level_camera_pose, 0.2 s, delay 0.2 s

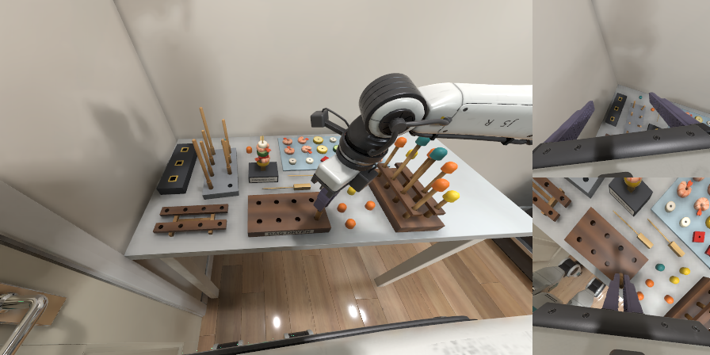R 137 361 248, -8 99 11, 80 -1 60, 9. L -216 -23 441, -30 82 49, 85 0 52, 128. Camera 460, 0 74 68, 100 0 0
R534590312492599511580499560009 L446494360470582549585500552128

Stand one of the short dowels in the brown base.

R534594312493599510580500560000 L446494361470582549585500552128
